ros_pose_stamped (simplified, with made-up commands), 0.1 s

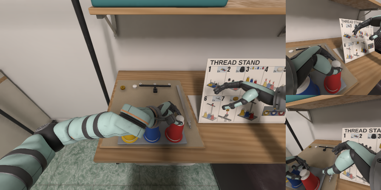R 459 -258 1005, 8 76 -64, 99 -11 0, 60, tips 13 3 105, 18 75 105, 3 76 105. L 434 -132 926, -12 -76 -64, -99 15 1, 13, tips 13 -21 104, 13 -58 105, 5 -37 55. Base. Head 0 31. Camera 208 -2 1272, 70 0 -71, 0 -100 0
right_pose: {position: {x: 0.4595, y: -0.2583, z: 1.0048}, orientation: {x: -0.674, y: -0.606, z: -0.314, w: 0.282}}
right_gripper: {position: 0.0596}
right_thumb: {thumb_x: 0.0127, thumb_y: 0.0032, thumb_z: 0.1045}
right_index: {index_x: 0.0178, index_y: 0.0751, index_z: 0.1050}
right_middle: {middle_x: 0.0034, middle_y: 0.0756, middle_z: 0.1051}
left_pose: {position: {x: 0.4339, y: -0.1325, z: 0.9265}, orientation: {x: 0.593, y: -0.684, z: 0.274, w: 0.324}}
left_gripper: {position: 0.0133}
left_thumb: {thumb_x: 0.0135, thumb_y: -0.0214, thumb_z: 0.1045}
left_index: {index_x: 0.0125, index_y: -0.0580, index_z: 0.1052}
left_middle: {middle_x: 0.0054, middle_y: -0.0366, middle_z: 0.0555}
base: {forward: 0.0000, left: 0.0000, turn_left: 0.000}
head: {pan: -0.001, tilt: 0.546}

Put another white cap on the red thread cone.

right_pose: {position: {x: 0.4596, y: -0.2584, z: 1.0047}, orientation: {x: -0.674, y: -0.606, z: -0.314, w: 0.282}}
right_gripper: {position: 0.0603}
right_thumb: {thumb_x: 0.0130, thumb_y: 0.0033, thumb_z: 0.1038}
right_index: {index_x: 0.0177, index_y: 0.0757, index_z: 0.1059}
right_middle: {middle_x: 0.0035, middle_y: 0.0758, middle_z: 0.1051}
left_pose: {position: {x: 0.4341, y: -0.1324, z: 0.9265}, orientation: {x: 0.593, y: -0.684, z: 0.274, w: 0.324}}
left_gripper: {position: 0.0000}
left_thumb: {thumb_x: 0.0133, thumb_y: -0.0253, thumb_z: 0.1040}
left_index: {index_x: 0.0130, index_y: -0.0538, index_z: 0.1044}
left_middle: {middle_x: 0.0054, middle_y: -0.0366, middle_z: 0.0556}
base: {forward: 0.0001, left: -0.0001, turn_left: 0.000}
